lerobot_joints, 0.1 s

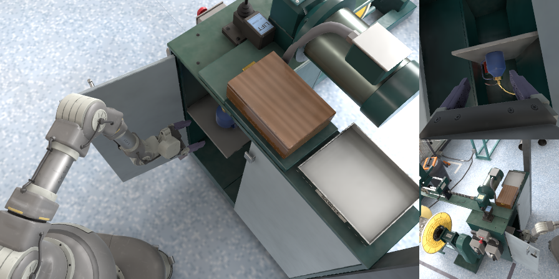R joints 12 81 -11 96 35 -57 7, 552 -311 95, 57 -71 -41, 78 63 -1, 88. Torso joints 22. Camera 31 -438 1316, 38 5 -92, 12 -99 0
{"j1.pos": 11.7, "j2.pos": 81.3, "j3.pos": -10.6, "j4.pos": 96.1, "j5.pos": 34.7, "j6.pos": -57.4, "j7.pos": 7.4, "grip.pos": 93, "t1.pos": 22.4}

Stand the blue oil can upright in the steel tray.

{"j1.pos": 12.3, "j2.pos": 88.2, "j3.pos": -10.8, "j4.pos": 79.5, "j5.pos": 42.8, "j6.pos": -51.1, "j7.pos": -0.4, "grip.pos": 93, "t1.pos": 22.4}
